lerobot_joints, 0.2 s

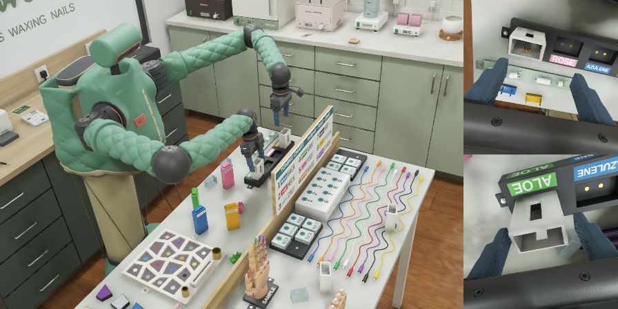R joints 103 32 -106 119 -95 79 -80, 662 -22 89, 18 -4 -98, 22 98 -1, 75. L joints 101 49 -94 113 98 -91 51, 711 200 181, 0 0 -100, -21 -98 0, 75. Torso joints 610. Base. Camera 1188 -1517 1246, -32 76 -57, 94 33 -9
{"right_j1.pos": 103.3, "right_j2.pos": 31.7, "right_j3.pos": -105.9, "right_j4.pos": 119.3, "right_j5.pos": -95.4, "right_j6.pos": 78.7, "right_j7.pos": -79.8, "right_grip.pos": 69, "left_j1.pos": 100.7, "left_j2.pos": 49.4, "left_j3.pos": -93.5, "left_j4.pos": 113.2, "left_j5.pos": 97.5, "left_j6.pos": -91.2, "left_j7.pos": 51.5, "left_grip.pos": 69, "t1.pos": 610.1, "forward.pos": 0.0, "left.pos": 0.0, "turn_left.pos": 0.0}

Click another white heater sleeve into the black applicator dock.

{"right_j1.pos": 104.4, "right_j2.pos": 32.0, "right_j3.pos": -104.8, "right_j4.pos": 119.4, "right_j5.pos": -93.7, "right_j6.pos": 79.8, "right_j7.pos": -80.3, "right_grip.pos": 69, "left_j1.pos": 100.7, "left_j2.pos": 49.4, "left_j3.pos": -93.5, "left_j4.pos": 113.2, "left_j5.pos": 97.5, "left_j6.pos": -91.2, "left_j7.pos": 51.5, "left_grip.pos": 69, "t1.pos": 610.1, "forward.pos": 0.0, "left.pos": -0.1, "turn_left.pos": 0.0}
